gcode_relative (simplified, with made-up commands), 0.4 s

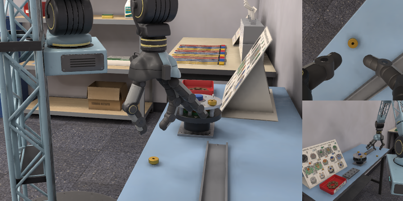R 229 -549 107, 0 1 -100, 96 26 0, 34, tips 0 -30 176, 30 125 157, 0 28 178, -30 125 157. Camera 20 -1410 426, 22 93 -28, 97 -23 0

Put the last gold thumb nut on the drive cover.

G91 G1 X-0.4 Y-0.9 Z-42.1 A0.0 B0.0 C0.0 S34.4
